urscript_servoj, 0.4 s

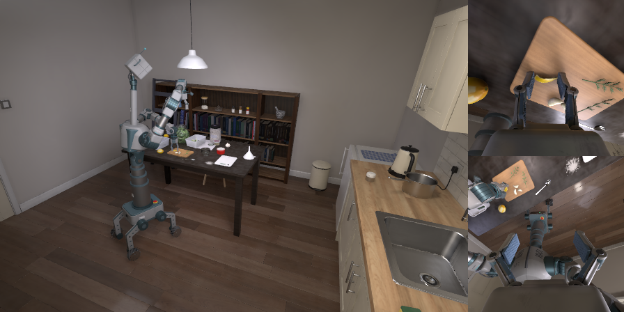R joints 161 17 -121 68 -33 109 -136, 436 -120 529, 0 0 -100, 0 -100 0, 96. L joints 113 34 -124 106 96 -62 118, 485 156 28, 1 0 -100, 78 -63 1, 43. Torso joints 253. Base. Camera -766 -1959 1022, 65 64 -40, 71 -70 3
servoj([2.8135, 0.3031, -2.1070, 1.1945, -0.5770, 1.8958, -2.3801]) # right
rq_move(0) # right
servoj([1.9707, 0.5912, -2.1696, 1.8492, 1.6716, -1.0833, 2.0593]) # left
rq_move(140) # left
set_torso([0.253])
set_base([0.000, 0.000, 0.0000])

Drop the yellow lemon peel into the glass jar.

servoj([2.8152, 0.3042, -2.1066, 1.1963, -0.5765, 1.8958, -2.3791]) # right
servoj([2.0068, 0.6057, -2.1457, 1.8658, 1.7042, -1.1218, 2.0506]) # left
rq_move(143) # left
